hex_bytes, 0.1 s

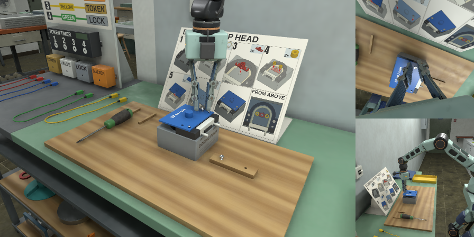R 66 273 631, 0 100 0, 100 0 2, 18. Base. Camera 1191, 0 45 89, 100 0 0

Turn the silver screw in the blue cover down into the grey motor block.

8027EA7F67F87EC538D31800800800
